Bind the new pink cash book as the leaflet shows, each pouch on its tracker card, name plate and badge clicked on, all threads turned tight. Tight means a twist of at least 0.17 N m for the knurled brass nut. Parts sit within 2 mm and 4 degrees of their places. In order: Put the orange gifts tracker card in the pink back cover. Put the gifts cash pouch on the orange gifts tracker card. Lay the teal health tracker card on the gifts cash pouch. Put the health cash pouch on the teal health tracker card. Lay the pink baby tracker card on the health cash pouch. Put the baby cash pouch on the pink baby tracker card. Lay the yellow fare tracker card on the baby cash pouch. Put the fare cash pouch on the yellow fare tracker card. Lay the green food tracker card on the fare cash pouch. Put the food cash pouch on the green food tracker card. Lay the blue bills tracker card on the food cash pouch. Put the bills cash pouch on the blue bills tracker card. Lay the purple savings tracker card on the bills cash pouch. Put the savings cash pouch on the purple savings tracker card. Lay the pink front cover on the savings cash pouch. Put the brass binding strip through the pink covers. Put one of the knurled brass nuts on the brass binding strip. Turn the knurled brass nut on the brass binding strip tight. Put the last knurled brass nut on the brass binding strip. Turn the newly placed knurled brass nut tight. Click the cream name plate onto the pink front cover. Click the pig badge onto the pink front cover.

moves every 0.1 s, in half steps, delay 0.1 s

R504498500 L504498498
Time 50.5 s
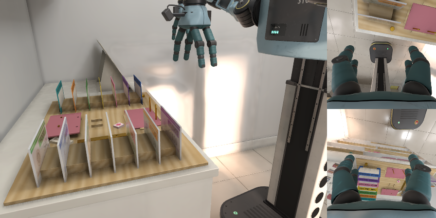C520 R521515510500600500543500410112t519434631i519566631m481566631r481434631e569471569 L518524408500600500456500590112t519566631i519434631m481434631r481566631e580484366

B502498504
B507493515
R500500498 L500500500 B515485529
B523478543
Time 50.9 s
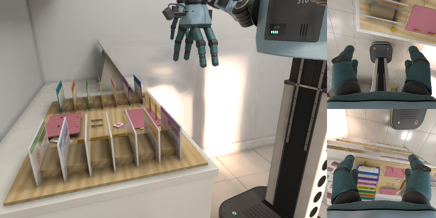C520 R518515508500600500546500411112t519434631i519566631m481566631r481434631e565471569 L518524406500600500454500589112t519566631i519434631m481434631r481566631e580484366

B529472555
B534468564
B538465570
B540464574
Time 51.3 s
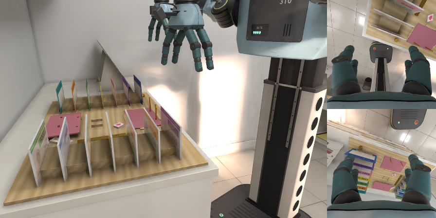C520 R490515491501600500562500422112t519434631i519566631m481566631r481434631e523471559 L509524391500600500437500578112t519566631i519434631m481434631r481566631e579484364

B539464574
B538466571
B535469565
B530473556
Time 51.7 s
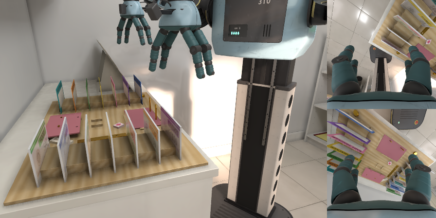C520 R465515466501600500578500437112t519434631i519566631m481566631r481434631e483471539 L505525372500600500422500563112t519566631i519434631m481434631r481566631e580484360

B523478545
B516484532
B508491517
hold
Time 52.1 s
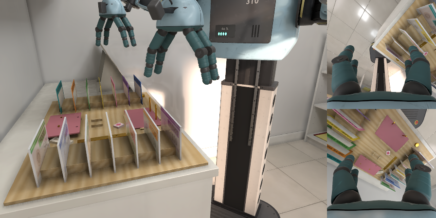C520 R456515452501600500584500445112t519434631i519566631m481566631r481434631e467471528 L505525363500600500416500555112t519566631i519434631m481434631r481566631e581484359

hold
hold
hold
hold
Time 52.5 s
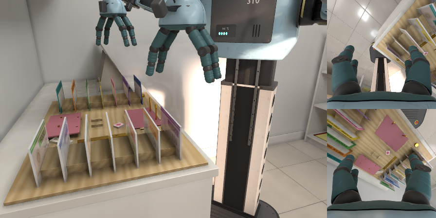C520 R457515453500600500583500445112t519434631i519566631m481566631r481434631e467471528 L506524364500600500416500555112t519566631i519434631m481434631r481566631e581484359

hold
R503498502
hold
hold
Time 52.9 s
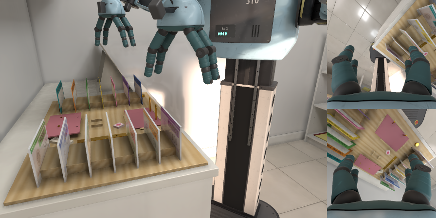C520 R456515453500600500583500445112t519434631i519566631m481566631r481434631e467471528 L505524363500600500416500555112t519566631i519434631m481434631r481566631e581484359

hold
hold
R502494501 L502494501
R503482502e498484499 L503482502e499484502
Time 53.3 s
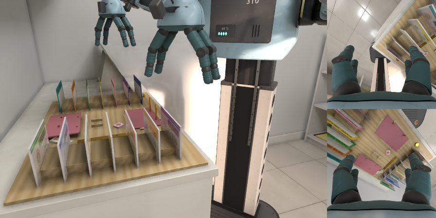C520 R456515453500600500583500445112t519434631i519566631m481566631r481434631e467471528 L505524363500600500416500555112t519566631i519434631m481434631r481566631e580484359

R504464501e498466499 L504464501e499464502
R504446501e497454498 L504446501e499450502
R504436501e495450497 L504438501e496444502
R503436502e495448497 L504436501e496444502
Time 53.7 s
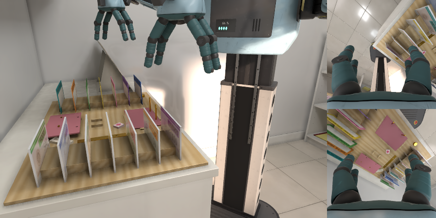C520 R456509453500600500583500445112t519434631i519566631m481566631r481434631e467466528 L506518363500600500416500555112t519566631i519434631m481434631r481566631e580480359

R502440501e497444498 L502440501e497442501
R502448501e498442499 L502448501e497444501
R503462499e500450500 L503462502e500456500
Re500470500 L504480501
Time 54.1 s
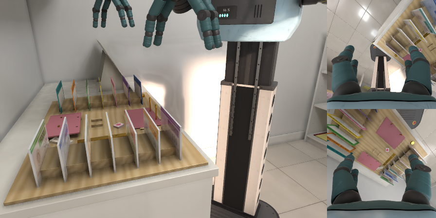C520 R456499453500600500583500445112t519434631i519566631m481566631r481434631e466455528 L505508364500600500416500555112t519566631i519434631m481434631r481566631e580468359

hold
hold
R503498502
hold
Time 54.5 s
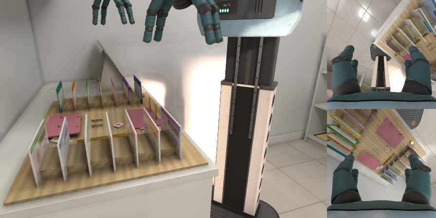C520 R456498453500600500583500445112t519434631i519566631m481566631r481434631e467453528 L505507363500600500416500555112t519566631i519434631m481434631r481566631e581467359

hold
E499501
E486509
E465522
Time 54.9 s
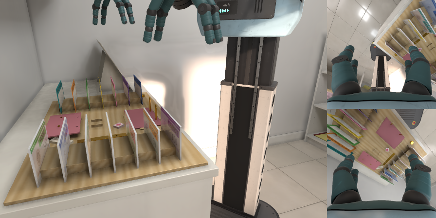C520 R456498453500600500583500445112t519434631i519566631m481566631r481434631e467453528 L506507363500600500416500555112t519566631i519434631m481434631r481566631e581467359

E449532
E452530
hold
hold
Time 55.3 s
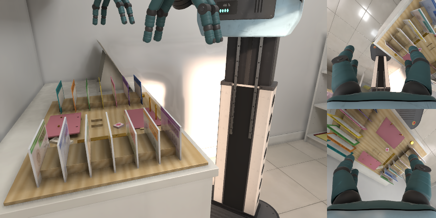C520 R456498453500600500583500445112t519434631i519566631m481566631r481434631e467453528 L505507363500600500416500555112t519566631i519434631m481434631r481566631e581467359

hold
hold
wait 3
R501500503t500511500i500490500m500490500r500510500 L505502508499502502500t500489500i500511500m500511500r500489500
R496504505497498501500t500512500i500488500m500488500r500512500 L506508519500506506500t500488500i500512500m500512500r500488500
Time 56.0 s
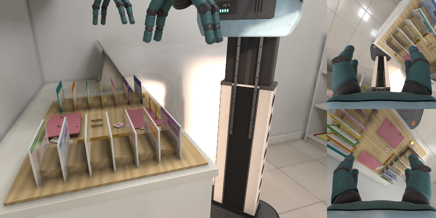C520 R456498453500600500583500445112t519434631i519566631m481566631r481434631e467453528 L505507363500600500416500555112t519566631i519434631m481434631r481566631e581467359

R490512509496494500500t500511500i500489500m500489500r500511500 L507518537500514511500t500489500i500511500m500511500r500489500
R482518513496490500500t500510499i500490499m500490499r500510499 L512526554499520515500t500489499i500511499m500511499r500489499
R475526516493486502500t500511500i500489500m500489500r500511500 L515538574498526521500t500489500i500511500m500511500r500489500
R467532519490484503500t500511500i500489500m500489500r500511500 L518546588499532525500t500488500i500511500m500511500r500489500
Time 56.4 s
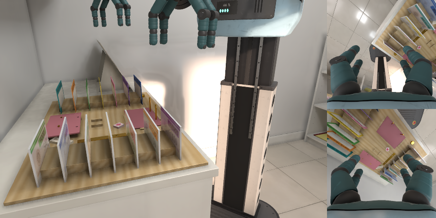C520 R454500454501600498585499447089t519448631i519553631m481553631r481447631e469452530 L506510368495600500420497560089t519552631i519447631m481447631r481553631e583469358

R460540526489480502500t500512500i500489500m500489500r500511500 L518552599500536528500t500488500i500512500m500512500r500488500
R454546530488478504500t500512500i500489500m500489500r500511500 L518552603500538528500t500488500i500512500m500512500r500488500
R450550530486476503500t500512500i500489500m500489500r500511500 L520552606500538528500t500488500i500511500m500511500r500488500
R447552531486476503500t500512500i500489500m500489500r500511500 L520554606499538530500t500488500i500512500m500512500r500488500
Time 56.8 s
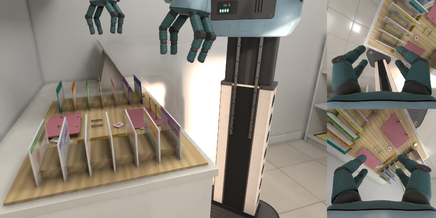C520 R448506457501600492590496457062t519462631i519541631m481541631r481459631e474451533 L508518383480598500434487574061t519537631i519460631m481460631r481540631e589475355

R447552531486476503500t500512500i500488500m500488500r500512500 L520554606499538530500t500488500i500512500m500512500r500488500
R447552531486476503500t500512500i500488500m500488500r500512500 L518554603499538530500t500488500i500512500m500512500r500488500
R447550531486474503500t500511500i500487500m500487500r500513500 L518554603500538528500t500495500i500512500m500512500r500488500
R447550531486474503500t500506500i500488500m500488500r500512500 L518554603500540528500t500495500i500506500m500506500r500494500
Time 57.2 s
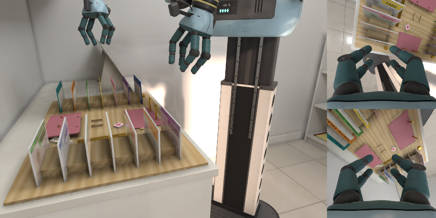C520 R438515462501599484595494471035t519477631i519528632m481528632r481472632e477452536 L510527401465593505455478587033t519523631i519473631m481473631r481527631e592482354

R447552531488476504500t500504500i500494500m500494500r500506500 L518554603499540530500i500505500m500505500r500495500
R447552531488476504500i500498499m500498499r500502499 L518554603499538530500t500490497i500512496m500512496r500488496
R448552529486476503500t500508497i500490496m500490496r500510496 L518554603499538530500t500499499i500502499m500502499r500498499
R448552529486476503500t500501500i500497500m500497500r500503500 L517554603499538530500t500501500
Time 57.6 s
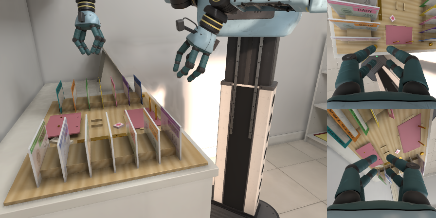C520 R428525468504597476599493487018t519484631i519518631m481518631r481482631e476455537 L512537420451586515482474595014t519515630i519484630m481484630r481515630e591492357

R448552529486476503500t500499500 L515556602500538528500i500496501m500496501r500504501
R447552531486476503500 L511558600500534528500i500498501m500498501
R447552531486474503500 L504558591500530523500r500501501
R447552531485474505500 L495556581499524519500
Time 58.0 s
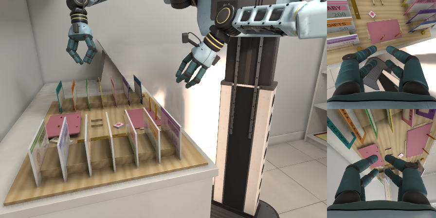C520 R419534472507594468600493502014t519485631i519515631m481515631r481485631e472460535 L514547438442577526507473596019t519518631i519482631m481482631r481518630e589502361

R448552529487476506500 L488552570499518515500
R448550529488476504500 L484550560500512511500
R451546526488478504500 L477550553500508506500
R457542524488480504500 L473548548500506504500
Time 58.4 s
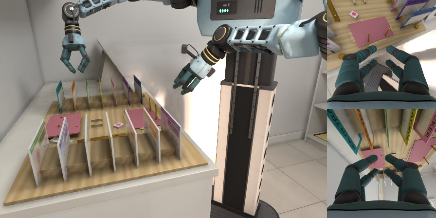C520 R411542477510592462599495515015t519484631i519515631m481515631r481485631e468464532 L512554449439573531518475595019t519518631i519482631m481482631r481518631e586508366

R464536521490482503500 L470546544
R472528517492486503500 L472544541
R481518512495490502500 L477536532
R488512508 L483526521
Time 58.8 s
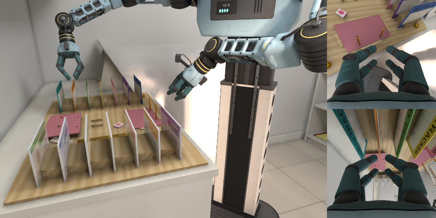C520 R404549480514590458596497526015t519484631i519515631m481515631r481485631e463469528 L507563456438572533521475594019t519518631i519482631m481482631r481518631e581514374

L491514512
hold
hold
hold
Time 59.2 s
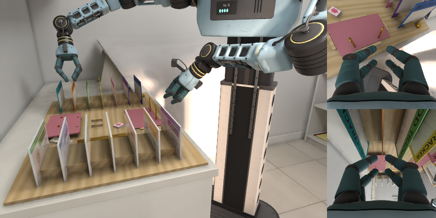C520 R402551481514589457596498529015t519484631i519515631m481515631r481485631e461471526 L504566459438571533521475594019t519518631i519482631m481482631r481518631e579516377

hold
hold
R504496501 L504498501
R506496502 L506498502
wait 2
R504498500500498500500
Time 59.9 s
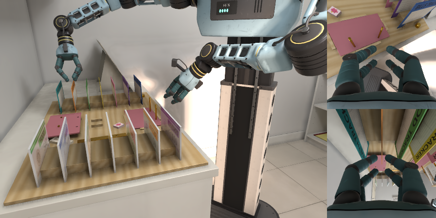C520 R402550481514589457596498528015t519484631i519515631m481515631r481485631e462470526 L505566459438571533521475594019t519518631i519482631m481482631r481518631e579516377

hold
hold
R503508499
R505518498
